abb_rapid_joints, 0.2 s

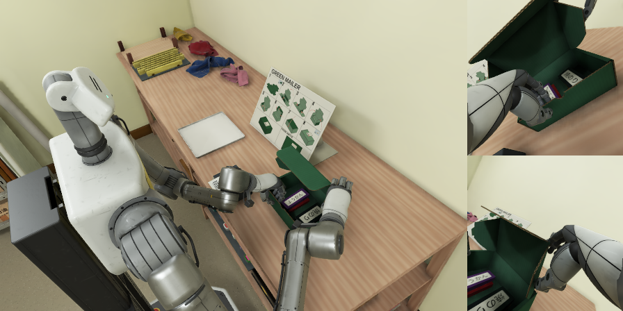R joints 8 44 -24 123 30 -28 25, 608 -195 188, 47 48 -74, 70 31 65, 68, tips 12 9 134, 25 93 136, 7 93 136, -12 94 131. L joints 19 9 -58 115 -20 -92 57, 507 -25 80, 17 -1 -98, -98 7 -17, 11, tips 17 -38 133, 25 -66 135, 6 -66 134, -12 -66 131. Torso joints 797. Base. Camera 92 -659 1016, 30 67 -68, 85 -51 -13
T_ROB_R: MoveAbsJ [7.8,43.6,-23.7,123.4,30.3,-27.7,25.3], vmax, fine, tool0;
T_ROB_R: g_MoveTo 67.8;
T_ROB_R: Set_thumb [11.7,8.8,134.0];
T_ROB_R: Set_index [24.6,92.7,135.6];
T_ROB_R: Set_middle [6.5,92.8,135.5];
T_ROB_R: Set_ring [-11.6,93.9,131.5];
T_ROB_L: MoveAbsJ [19.3,8.7,-58.0,115.0,-20.0,-92.3,57.3], vmax, fine, tool0;
T_ROB_L: g_MoveTo 11.0;
T_ROB_L: Set_thumb [16.7,-38.5,133.0];
T_ROB_L: Set_index [24.8,-65.6,135.0];
T_ROB_L: Set_middle [5.7,-65.8,134.4];
T_ROB_L: Set_ring [-11.5,-66.3,131.1];
Set_torso [797.4];
Set_base [0.0,0.0,0.0];

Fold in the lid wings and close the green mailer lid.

T_ROB_R: g_MoveTo 67.7;
T_ROB_R: Set_thumb [11.5,8.8,134.4];
T_ROB_R: Set_index [24.6,93.4,135.6];
T_ROB_R: Set_middle [6.5,93.0,135.6];
T_ROB_R: Set_ring [-11.6,94.4,131.4];
T_ROB_L: MoveAbsJ [20.6,8.6,-57.7,117.7,-19.1,-95.9,56.4], vmax, fine, tool0;
T_ROB_L: g_MoveTo 21.2;
T_ROB_L: Set_thumb [15.7,-30.5,134.0];
T_ROB_L: Set_index [24.8,-71.6,135.0];
T_ROB_L: Set_middle [6.7,-71.8,135.4];
T_ROB_L: Set_ring [-11.5,-72.3,131.2];
